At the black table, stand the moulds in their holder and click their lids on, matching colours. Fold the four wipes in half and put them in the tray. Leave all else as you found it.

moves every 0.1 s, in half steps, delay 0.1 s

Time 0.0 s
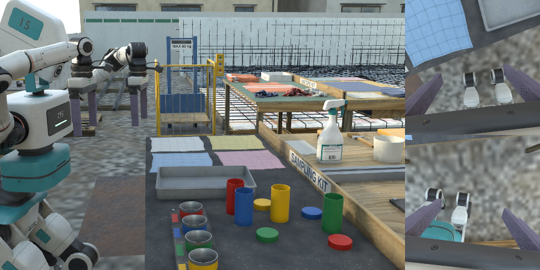C514 R405585595500600500489500401128e360534537 L441591655500600500489500401128e409537722

hold
B500500498
B501500491
B503500482
B504500472
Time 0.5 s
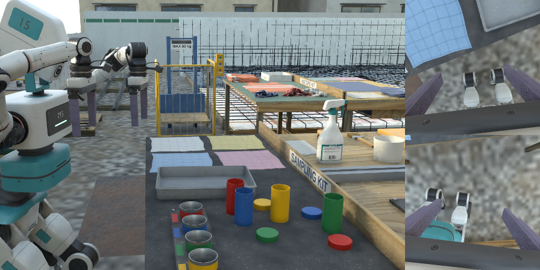C514 R404585593500600500487500401128e358534536 L441591652500600500487500401128e411537719

B505500464
L500500498 B506500456
R500500498 B507500448
R500500498 B508499441
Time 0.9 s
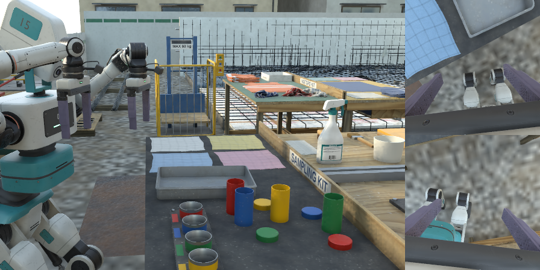C514 R399585584500600500474500403128e345534534 L443591637500600500474500403128e422537708

L500500498 B509499435
B510499430
B511500426
R498500500 B511499423
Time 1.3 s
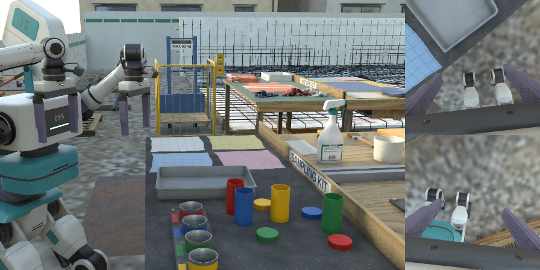C514 R389585572500600500457500410128e330535532 L442591616500600500457500410128e432537692

B511499420
B511499419
B511499418
L500500500 B511499419
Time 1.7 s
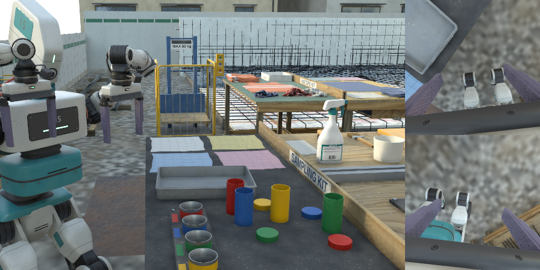C514 R370585558500600500434500425128e300535536 L434591586500600500434500425128e446537659

B511499422
B511500425
B510500428
B509499433
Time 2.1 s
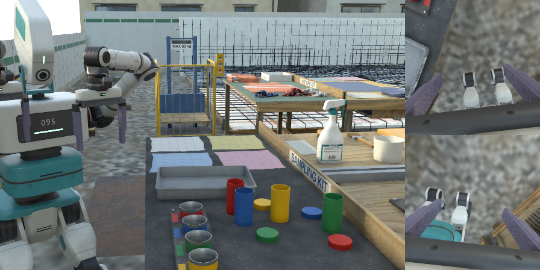C514 R355585551500600500420500440128e284535543 L422591565500600500420500440128e449537638

B508499439
B507500446
R502500500 L502500502 B507500453
B506500461
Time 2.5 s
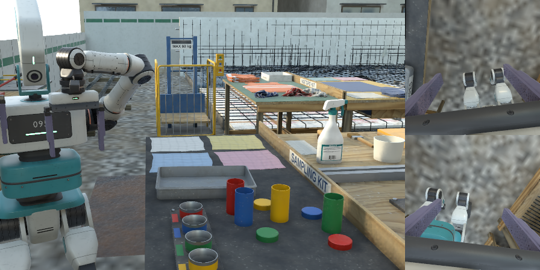C514 R338585548500600500410500457128e265535555 L408591549500600500410500456128e447537611

B504500469
B503500478
B502500487
R502500500 L502500502 B502500495
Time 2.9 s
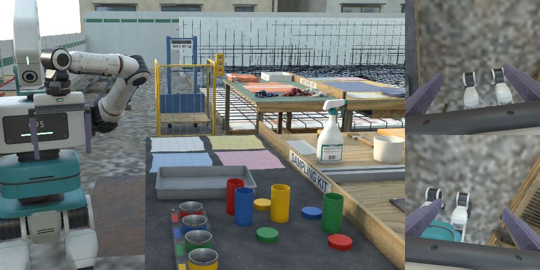C514 R332585547500600500407500463128e260535560 L402591543500600500407500463128e446537602

B510500500
B524500501
B538500500
B549500500
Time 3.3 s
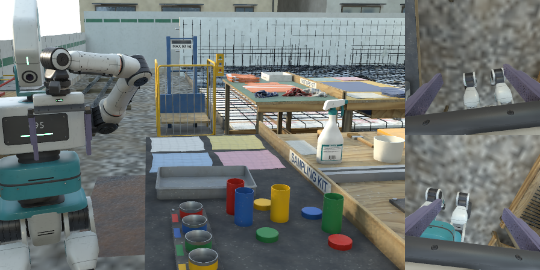C514 R336585539500600500407500463128e263534551 L405591535500600500407500463128e449537594

B557500500
B560500500
B557500500
B551500501
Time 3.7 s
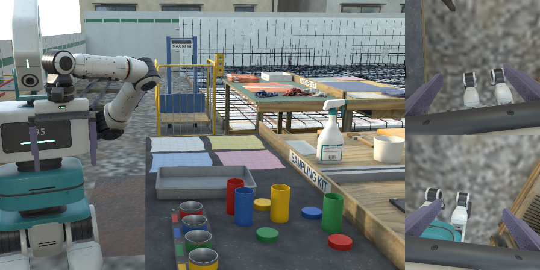C514 R344585518500600500407500463128e270534534 L414591514500600500407500463128e456537577

B541500501
B528500500
B513500500
B503500502
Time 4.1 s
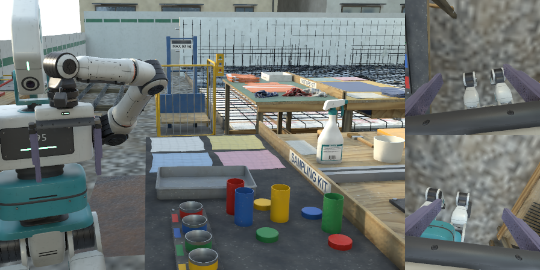C514 R350585502500600500407500463128e278534515 L420591499500600500407500463128e463537559

L498498502 B501500508
B503500517
B506500525
R502500500 L502500500 B509500532
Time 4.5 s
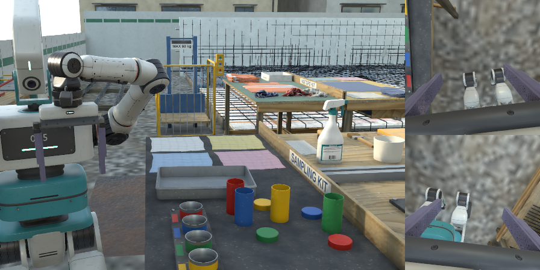C514 R355585501500600500409500459128e282534510 L424591501500600500409500459128e465537562

B511500539
L502500500 B513501547
R502500500 B514501553
L502500502 B516501559
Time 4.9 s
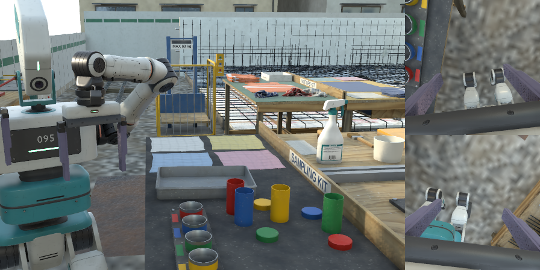C514 R370585496500600500415500447128e297534495 L439591505500600500416500447128e471537572

B517501564
B518501569
B519501573
B520501576
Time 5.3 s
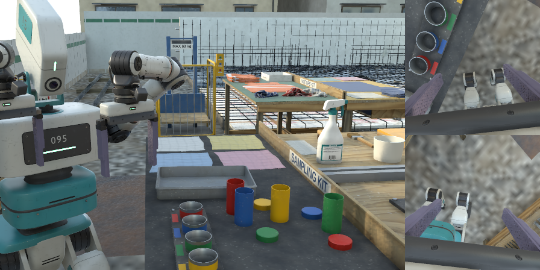C514 R394585492500600500428500430128e323534476 L460591515500600500428500430128e478537587

B520501579
B521502581
R500500502 L500500502 B521502583
B521502583
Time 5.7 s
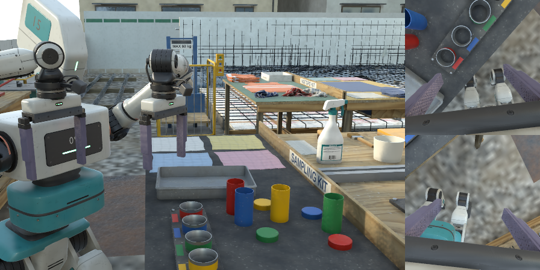C514 R419585494500600500445500417128e348534465 L478591530500600500445500417128e480537602

B521501583
R500500500 B521501581
B521502579
B520502577
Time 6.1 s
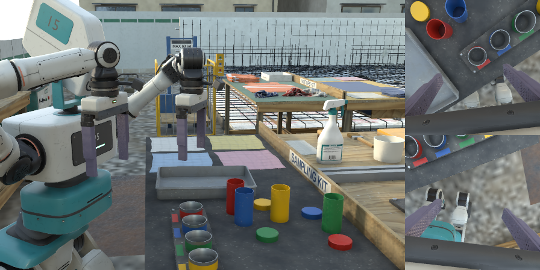C514 R450585504500600500470500405128e395534456 L497591555500600500470500405128e478537627

B519501574
B518501570
B517501565
B516501560
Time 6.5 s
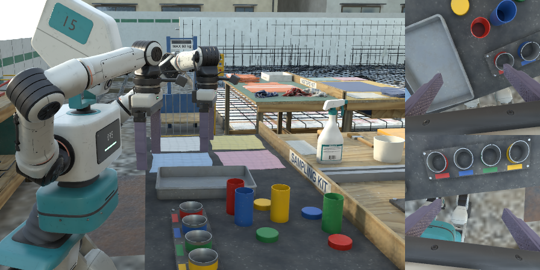C514 R472585517500600500491500400128e428534458 L506591577500600500491500400128e473537644

B514501554
L500500498 B512500547
B510500540
B509500534
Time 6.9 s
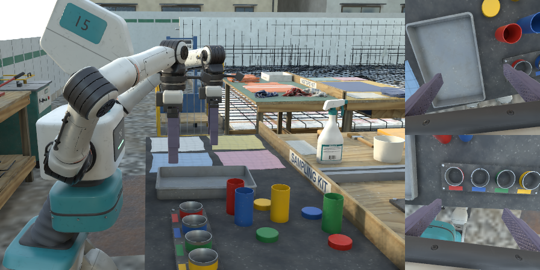C514 R484585529500600500506500400128e449534464 L510591593500600500506500400128e467537654

R500500498 B507500526
B505500518
B503500510
R498500498 L500500498
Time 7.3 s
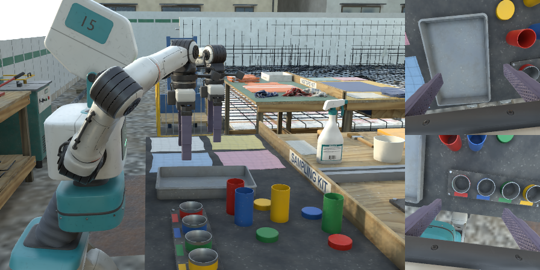C514 R489585534500600500512500401128e458534467 L510591600500600500512500401128e464537658

hold
hold
hold
L500500500
hold
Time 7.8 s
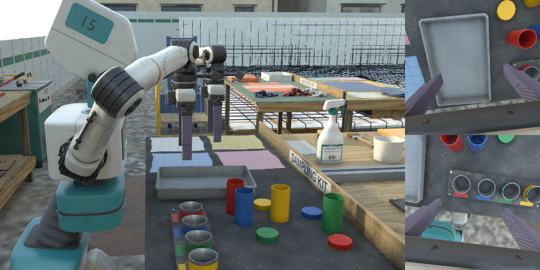C514 R489585533500600500512500401128e458535467 L510591600500600500512500401128e464537657

hold
R509506506500506500497 L494500513
R519512513500510500491 L487498527
R527518521500516500500 L480496541
R533520524500520500485 L473496550
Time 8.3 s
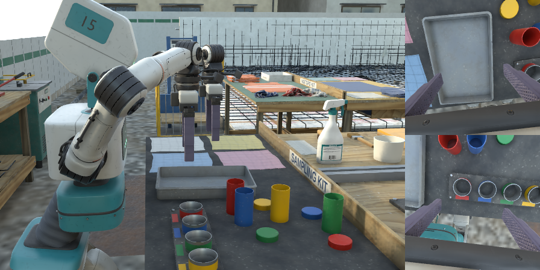C514 R492588536500600500504500400119e460534469 L508591605500600500512500401128e462537663

R538522527500524500500 L470496557
R540524529500524500494e521490533 L469496559e465502552
R540526529500524500500e519490535 L469494559
R540526529500524498494 L469494559
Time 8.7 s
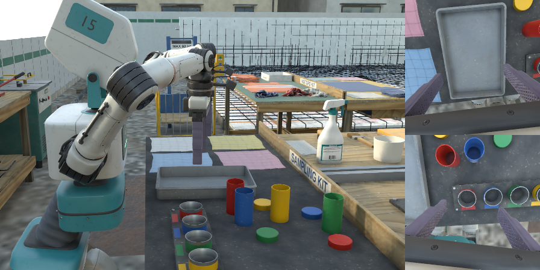C514 R501593542499600500486500401107e465532476 L501590617500600500512500401128e454538674

R540526529500524498500 L469496559
R540524529500524500494 L469496559
R540524529502524500500 L469496559
R540524529502524498494 L469496559e459512541
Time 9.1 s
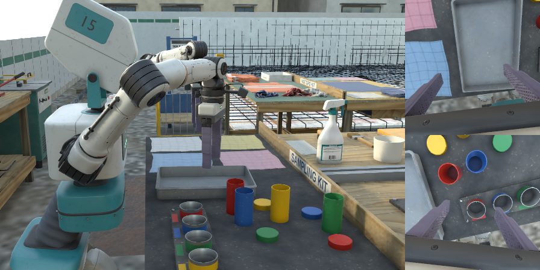C514 R510598548499600500469500405095e471532484 L494589630500600500512500401128e447542685

R540524529500524498500 L469496559
R538524529500524500494 L469496559
R541526531500524500500e520504541 L471496559
R540526529500524500495e518504541 L471494559
